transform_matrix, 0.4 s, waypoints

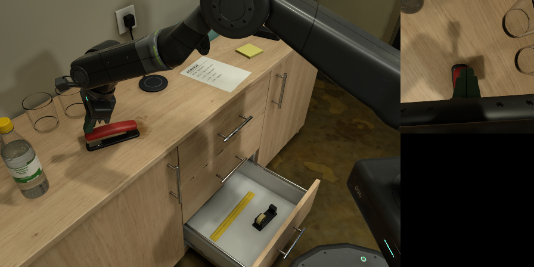R 770 -367 795, 40 -6 -91, 32 -92 21, 0. Camera 539 345 1394, -7 -74 -67, -100 10 -1
matrix: 0.857 0.324 0.402 0.770 0.378 -0.923 -0.063 -0.367 0.351 0.206 -0.914 0.795; gripper: 0.000

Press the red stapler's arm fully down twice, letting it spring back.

matrix: 0.834 0.329 0.442 0.740 0.379 -0.925 -0.027 -0.371 0.400 0.190 -0.896 0.829; gripper: 0.040
